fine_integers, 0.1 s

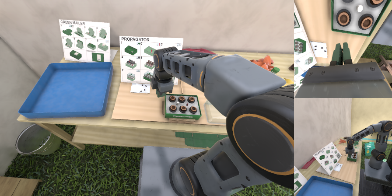R 372 127 102, 1 0 -100, -94 -33 -1, 6. Base. Camera 13 171 553, 59 3 -81, 6 -100 0
37169,12705,10228,-25547,18176,-41,620,0,0,0

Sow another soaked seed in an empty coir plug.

35110,9788,10185,-24116,20110,-93,670,-1,0,0
